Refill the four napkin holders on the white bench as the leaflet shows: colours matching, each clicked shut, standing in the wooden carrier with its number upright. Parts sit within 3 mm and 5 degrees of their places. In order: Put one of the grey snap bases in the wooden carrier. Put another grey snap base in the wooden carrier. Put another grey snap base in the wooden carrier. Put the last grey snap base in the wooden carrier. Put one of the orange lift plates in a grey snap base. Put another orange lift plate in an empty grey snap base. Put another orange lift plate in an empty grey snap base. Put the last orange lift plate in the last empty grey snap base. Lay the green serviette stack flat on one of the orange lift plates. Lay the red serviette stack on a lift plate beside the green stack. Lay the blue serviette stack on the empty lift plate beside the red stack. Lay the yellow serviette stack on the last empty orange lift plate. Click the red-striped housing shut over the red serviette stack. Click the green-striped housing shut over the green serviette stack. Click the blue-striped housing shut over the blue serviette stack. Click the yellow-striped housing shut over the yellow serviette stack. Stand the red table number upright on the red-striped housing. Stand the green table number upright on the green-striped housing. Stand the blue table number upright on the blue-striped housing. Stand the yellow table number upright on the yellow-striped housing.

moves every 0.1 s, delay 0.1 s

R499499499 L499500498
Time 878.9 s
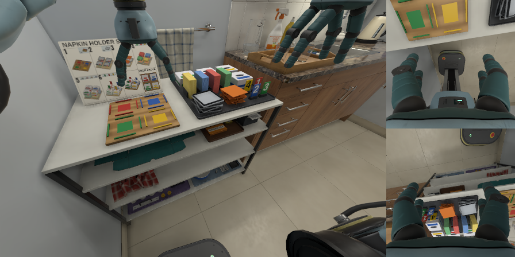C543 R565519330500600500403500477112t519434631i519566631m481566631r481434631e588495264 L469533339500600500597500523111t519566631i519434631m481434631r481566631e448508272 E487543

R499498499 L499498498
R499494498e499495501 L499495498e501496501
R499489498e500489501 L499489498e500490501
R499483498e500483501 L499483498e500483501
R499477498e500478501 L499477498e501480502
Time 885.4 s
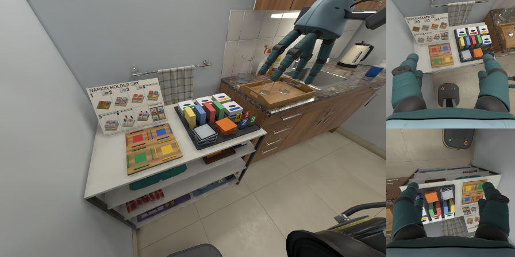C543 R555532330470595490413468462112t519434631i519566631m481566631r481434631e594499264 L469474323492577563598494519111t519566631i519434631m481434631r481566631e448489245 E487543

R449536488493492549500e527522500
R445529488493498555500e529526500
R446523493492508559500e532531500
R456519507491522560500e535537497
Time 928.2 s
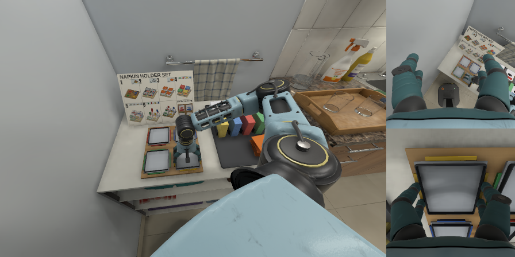C548 R493641329500600500401500489107t519439631i519562631m481562631r481439631e564560337 L429472300463577552578494563111t519566631i519434631m481434631r481566631e446488221 E459549

R500496499t500497500i500503500m500503500r500497500
R502487499t500496500i500505499m500505499r500496499
R506476500t500498500i500501500m500501500r500499500
R519467504500499500500t500498500r500499500
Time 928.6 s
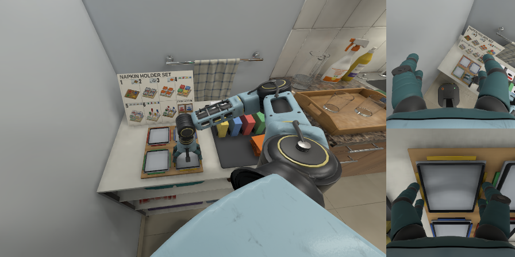C548 R493639329500600500401500489112t519435631i519565631m481565631r481436631e565560337 L429472300463577552578494563111t519566631i519434631m481434631r481566631e447488221 E459549

R534464509i500500501m500500501
R547467512500498499500r500499500
R554471513500498499500
R558476513500498499500
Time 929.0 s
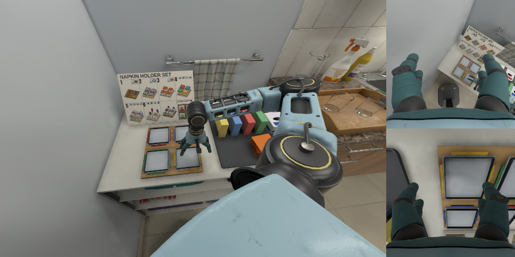C548 R507626333499600500401499487112t519434631i519566631m481566632r481435631e582554328 L429472300463577552578494563111t519566631i519434631m481434631r481566631e446488221 E459549

R560479512500498499500
R561481512500498499500m500500499
R562483511500498499500e540494447
R563485510500498499500i500500499e534497444
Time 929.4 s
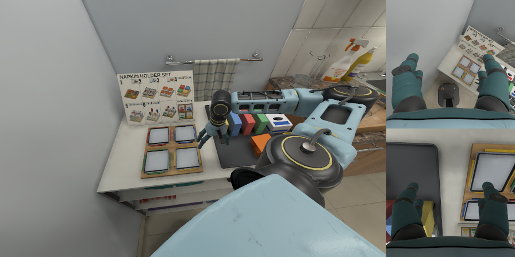C548 R528619338499600500401499484112t519434631i519566632m481565631r481434631e598551310 L429472300464577552578494563111t519566631i519434631m481434631r481566631e446488221 E459549

R564487509500498499500e528499444
R564489507500498499500e522498446
R564490507500498499500e516497449
R565491506500498499500e512497452
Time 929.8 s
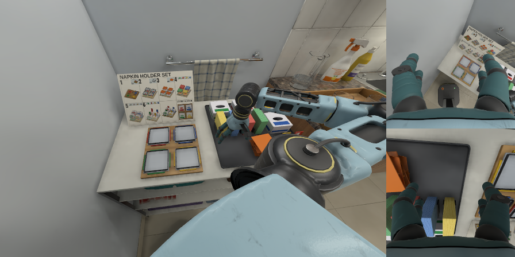C548 R547616341499600500402499482112t519434631i519566631m481566631r481434631e606551295 L429472300463577552578494563111t519566631i519434631m481434631r481566631e446488221 E459549

R565493505500498499500e508497457
R566495504500498499500e505497461
R566497503500498499500e503498467
R565501502500498499500e501499472
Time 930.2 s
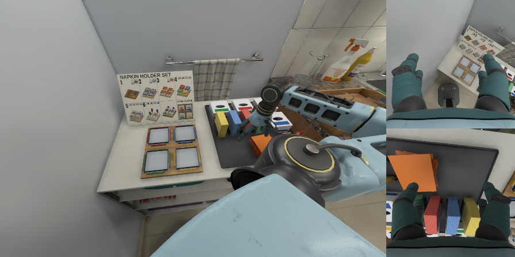C548 R573614343499600500402499479112t519434631i519566631m481566631r481434631e609550276 L429472300463577552578494563111t519566631i519434631m481434631r481566631e446488221 E459549

R562506500500498499500e500499479
R548515499500498498500e500501487
R531521499
R515520499
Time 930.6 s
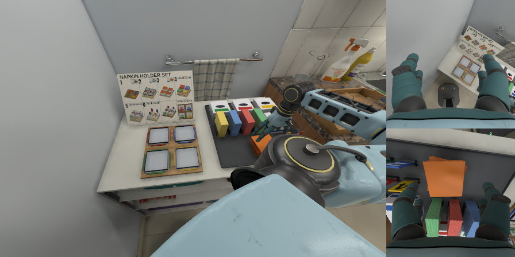C548 R590618344499600500403499477112t519434631i519566631m481566631r481434631e609550271 L429472300463577552578494563111t519566631i519434631m481434631r481566631e446488222 E459549

R506513499
hold
hold
R500500499
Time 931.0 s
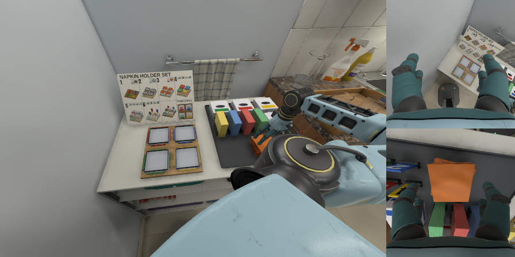C548 R592621344500600500403500477112t519434631i519566631m481566631r481434631e609550271 L429472300463577552578494563111t519566631i519434631m481434631r481566631e446488222 E459549

hold
hold
R499510500
R499520500501500501500
R499526500
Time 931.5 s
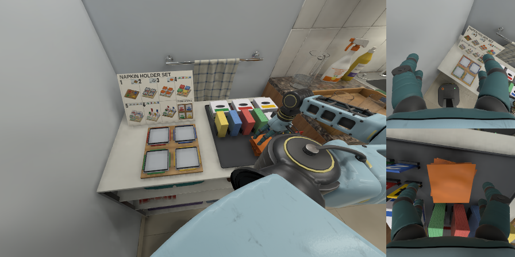C548 R591624344500600500403500477112t519434631i519566631m481566631r481434631e609550272 L429472300463577552578494563111t519566631i519434631m481434631r481566631e446488222 E459549

R499525499
R499518499
R499510499
R500504499
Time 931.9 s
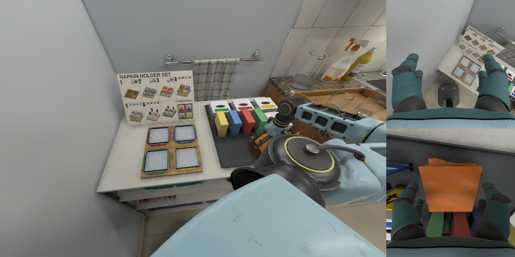C548 R591632344499600500403499477112t519434631i519566631m481566631r481434631e609551273 L429472300463577552578494563111t519566631i519434631m481434631r481566631e446488221 E459549

hold
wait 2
Rt500513500i500487500m500487500r500512500
R500500499
Rt500511500i500489500m500489500r500511500
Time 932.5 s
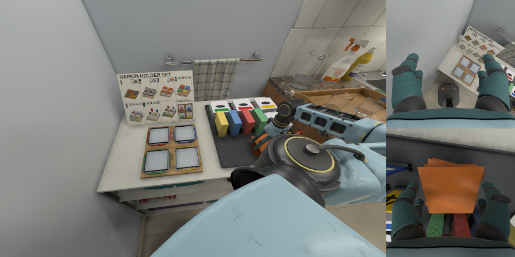C548 R591632344499600500403500477103t519441631i519560631m481560631r481440632e609551274 L429472300463577552578494563111t519566631i519434631m481434631r481566631e446488222 E459549

Rt500500501i500496501m500497501r500503501
Rt500505503i500489504m500489504r500509504
R499498499t500510503i500482504m500482504r500516504
R498490499i500483503m500484503e500502497
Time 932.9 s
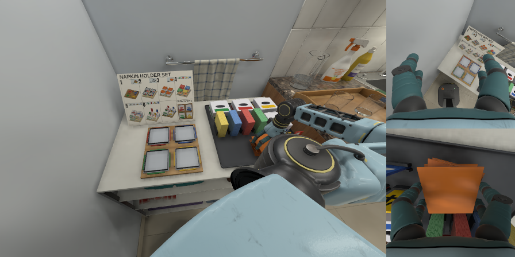C548 R591632344500600501403500477098t519443632i519557632m481556632r481443632e609551274 L429472300463577552578494563111t519566631i519434631m481434631r481566631e446488222 E459549

R494481498e500500496
R479474496500501500500e500498497
R461472493e500496502
R445476492500502500500e500498510
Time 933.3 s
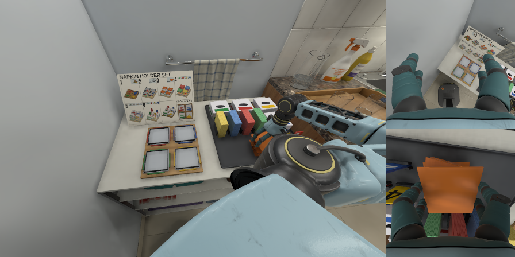C548 R585625343500600501403500478097t519443632i519556632m481556632r481443632e609551272 L429472300463577552578494563111t519566631i519434631m481434631r481566631e446488221 E459549

R437481492e499500520
R433487493499502500500e498502530
R433491495e497503539
R432493496500502501500e493504546
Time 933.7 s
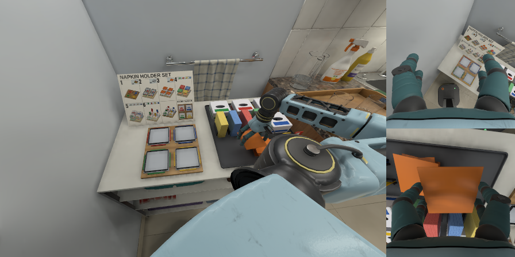C548 R563620341501600500402501480097t519443632i519556632m481556632r481443632e609551281 L429472300463577552578494563111t519566631i519434631m481434631r481566631e446488221 E459549

R431494498e488504552
R431495499500501501500e482504558
R431497501500501501500
R431498502500501501500
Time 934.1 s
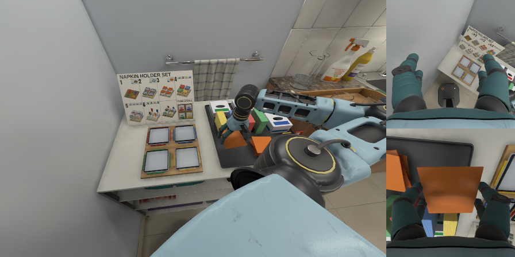C548 R540618341501600501402501482097t519443632i519556632m481556632r481443632e603552301 L429472300463577552578494563111t519566631i519434631m481434631r481566631e446488221 E459549

R431499504500502501500
R431500506
R431501508
R431501510500501501500
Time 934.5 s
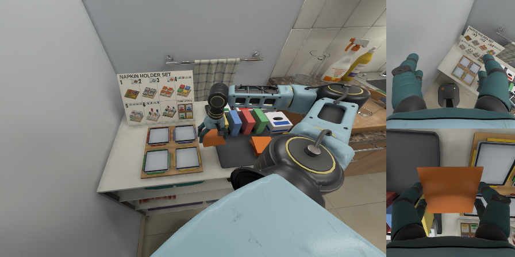C548 R519618343501600500401501483097t519443632i519556632m481556632r481443632e593552317 L429472300463577552578494563111t519566631i519434631m481434631r481566631e446488221 E459549

R432502512500502501500e441498544
R432504513
R433505515501502501500
R434506516
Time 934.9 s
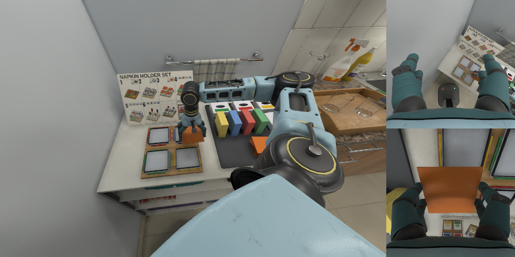C549 R496619348501600499401501485097t519443632i519556632m481556632r481443632e572552334 L429472300463577552578494563111t519566631i519434631m481434631r481566631e446488221 E459549

R434507518
R435509520501501501500
R436511522501502502500e433506506
R438515523e432508500
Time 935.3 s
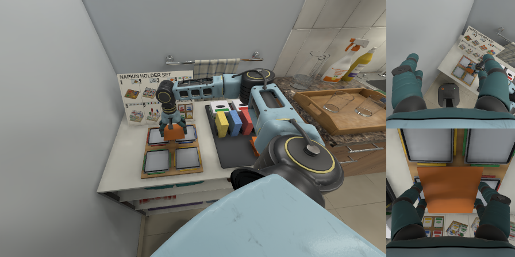C549 R471623356501600499401501487097t519443632i519556632m481556632r481443632e544554341 L429472300463577552578494563111t519566631i519434631m481434631r481566631e447488221 E459549

R442519523501502502500
R454523518
R467526513502501501500
R482521507
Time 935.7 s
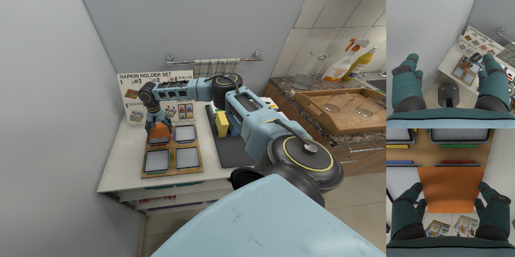C549 R454630363501600499401501489097t519443632i519556632m481556632r481443632e524558339 L429472300463577552578494563111t519566631i519434631m481434631r481566631e447488221 E459549

R492515503
R498508500
R500504499
hold
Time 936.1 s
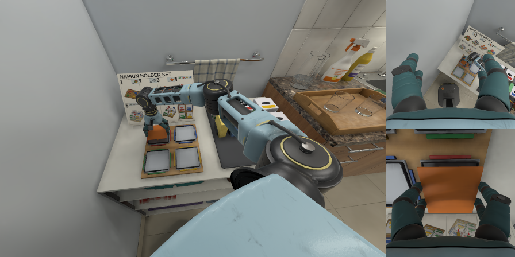C549 R452635364500600500401500489097t519443632i519556632m481556632r481443632e521561338 L429472300463577552578494563111t519566631i519434631m481434631r481566631e447488221 E459549

R500500499
hold
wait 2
R500501499
R500503499
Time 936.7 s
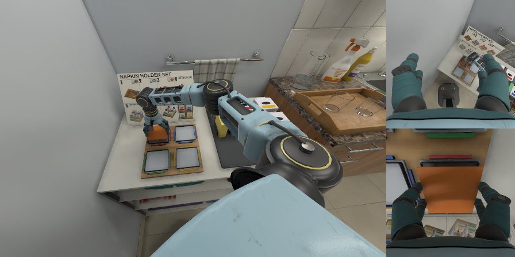C549 R452635364500600500401500489097t519443632i519556632m481556632r481443632e521561338 L429472300463577552578494563111t519566631i519434631m481434631r481566631e447488221 E459549

R500505499
R501506499
R501506499
R501506499
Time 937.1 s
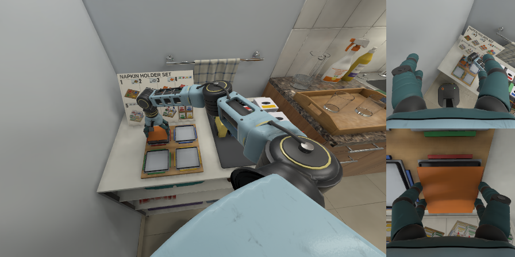C549 R452637365500600500401500489097t519443632i519556632m481556632r481443632e521562337 L429472300463577552578494563111t519566631i519434631m481434631r481566631e447488221 E459549

R500506499
R500505499
R500503498
hold
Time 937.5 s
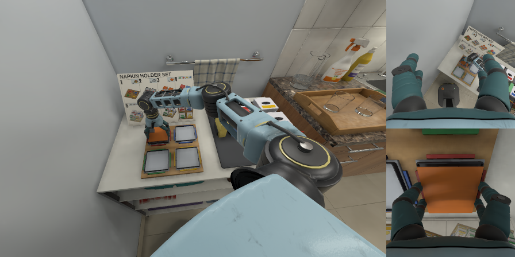C548 R452639365500600500401500489098t519443632i519556632m481556632r481443632e520563337 L429472300463577552578494563111t519566631i519434631m481434631r481566631e447488221 E459549

hold
R500501499
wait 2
Rt500507501i500489502m500490502r500511502
R500500499t500502501i500497501m500497501r500503501
R500499499t500499500i500501500m500501500r500499500
R501497499t500497500i500503500m500503500r500497500
R503487498t500497500i500503500m500503500r500497500
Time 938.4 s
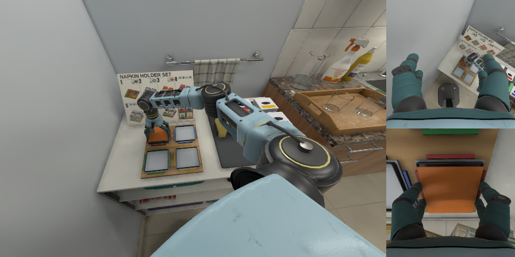C548 R452639365500600500401500489101t519442632i519558632m481558632r481441632e520563337 L429472300463577552578494563111t519566631i519434631m481434631r481566631e447488221 E459549

R508476496500501501500t500499500i500500501m500501500r500500501
R524468491t500496500i500504500m500504500r500497500e531481511
R541467487499502500500t500496500i500505500m500505500r500496500
R554470484i500505499r500496499
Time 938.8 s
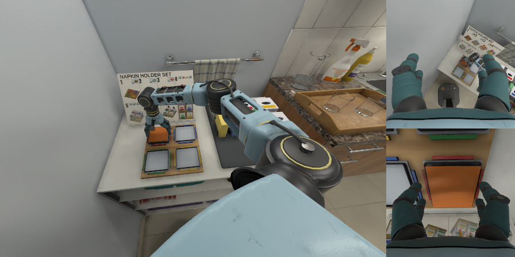C549 R456631363499600501401499490108t519438632i519561632m481561632r481438632e531558340 L429472300463577552578494563111t519566631i519434631m481434631r481566631e447487220 E459549

R561475483499502499500t500498499m500503499
R563480483r500499499
R565483484499502499500
R565485484
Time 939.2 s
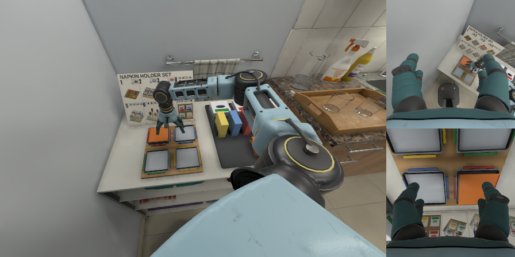C549 R477623358499600501400499492112t519435631i519565631m481565631r481435631e554554340 L429472300463577552578494563111t519566631i519434631m481434631r481566631e446487220 E459549

R565486484499502499500r500499500
R566488485
R567489486
R567490487499502499500
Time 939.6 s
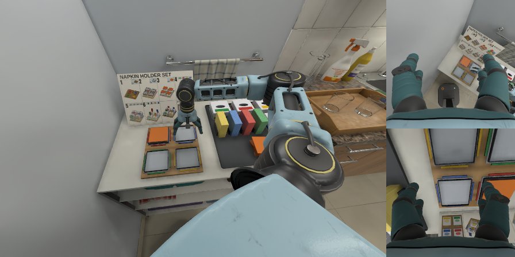C549 R496619353499600501400499494112t519435631i519565631m481565631r481434631e571553335 L429472300464577552578494563111t519566631i519434631m481434631r481566631e446487221 E459549

R567491487
R567492488
R567493488499501498500e546501448
R568494490499502498500e541503445 Le501501502
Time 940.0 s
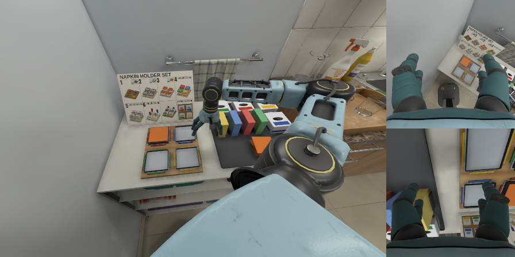C548 R519616349499600501400499495112t519435631i519565631m481565631r481434631e590552320 L429472300464577552578494563111t519566631i519434631m481434631r481566631e446488221 E459549

R568495490e536504442
R568496491499502499500e530503441
R568498491e524503440
R569499493500502499500
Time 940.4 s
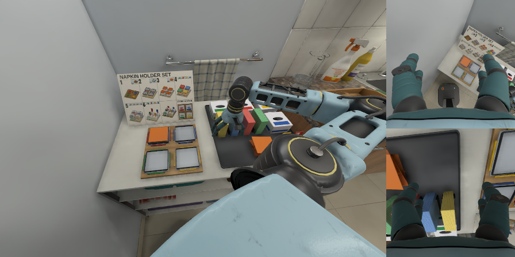C548 R546614346499600500400499497112t519435631i519565631m481565631r481434631e606553295 L429472300464577552578494563111t519566631i519434631m481434631r481566631e446488221 E459549

R569500494
R569502495500502499500
R568505495
R568509496500502499500e502500466
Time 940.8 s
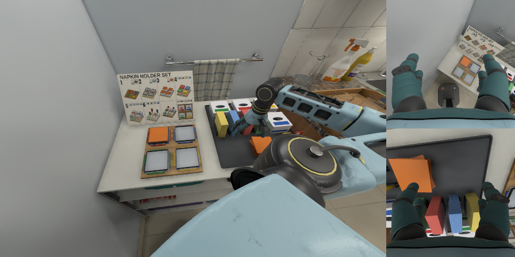C548 R566614345499600500400499499112t519435631i519565631m481565631r481434631e609553281 L429472300463577552578494563111t519566631i519434631m481434631r481566631e446488221 E459549

R564514497500502498500e501501473
R549522497e500503484
R531527498e500503493
R515522498500501499500
